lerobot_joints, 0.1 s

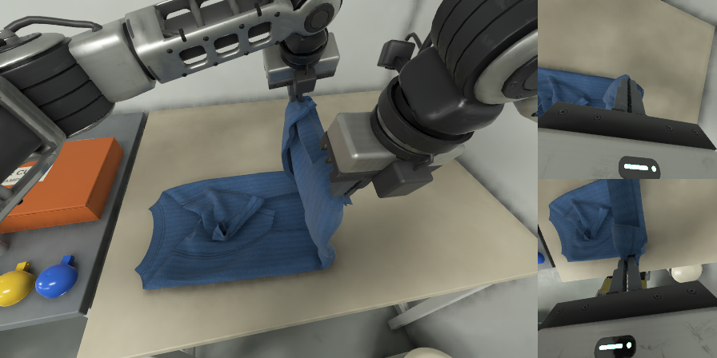R joints 80 38 -59 139 86 -105 85, 316 -97 687, 27 16 -95, 20 -97 -10, 4. L joints 90 3 -78 77 57 -89 81, 559 -54 689, 53 -4 -85, 15 -98 14, 3. Torso joints 418. Base. Head 0 48. Camera 119 0 923, 67 0 -74, 0 -100 0
{"right_j1.pos": 80.1, "right_j2.pos": 38.4, "right_j3.pos": -59.1, "right_j4.pos": 138.9, "right_j5.pos": 86.4, "right_j6.pos": -105.1, "right_j7.pos": 84.8, "right_grip.pos": 4, "left_j1.pos": 89.7, "left_j2.pos": 3.3, "left_j3.pos": -77.8, "left_j4.pos": 76.9, "left_j5.pos": 57.4, "left_j6.pos": -89.1, "left_j7.pos": 81.1, "left_grip.pos": 3, "t1.pos": 417.8, "forward.pos": 0.0, "left.pos": 0.0, "turn_left.pos": 0.0, "pan.pos": 0.0, "tilt.pos": 48.1}

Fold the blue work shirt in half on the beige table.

{"right_j1.pos": 80.0, "right_j2.pos": 39.8, "right_j3.pos": -58.6, "right_j4.pos": 139.9, "right_j5.pos": 86.8, "right_j6.pos": -105.3, "right_j7.pos": 85.9, "right_grip.pos": 5, "left_j1.pos": 89.9, "left_j2.pos": 1.3, "left_j3.pos": -77.7, "left_j4.pos": 75.2, "left_j5.pos": 57.4, "left_j6.pos": -88.6, "left_j7.pos": 80.0, "left_grip.pos": 0, "t1.pos": 417.8, "forward.pos": 0.0, "left.pos": 0.0, "turn_left.pos": 1.0, "pan.pos": -0.1, "tilt.pos": 48.0}
